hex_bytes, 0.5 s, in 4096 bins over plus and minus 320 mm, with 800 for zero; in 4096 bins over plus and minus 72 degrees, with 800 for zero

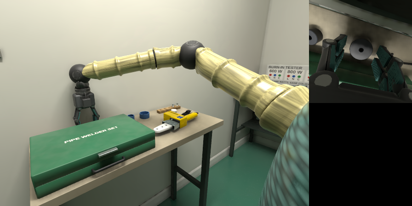R -322 297 695, -1 100 0, 79 1 61, 65. Base. Camera 1142, -1 28 96, 100 2 0

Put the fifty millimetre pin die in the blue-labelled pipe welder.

8038008548008008006BA800800800
